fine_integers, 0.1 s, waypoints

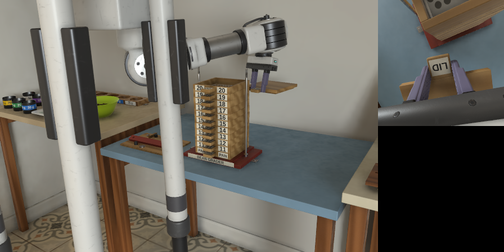R 788 -110 241, -25 6 -97, 25 97 -1, 35. Base. Camera -520 -586 535, 82 49 -30, 51 -86 -4
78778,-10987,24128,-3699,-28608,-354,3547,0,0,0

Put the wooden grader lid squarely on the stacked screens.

77323,-10169,26900,-4307,-28557,-483,0,-44,23,0
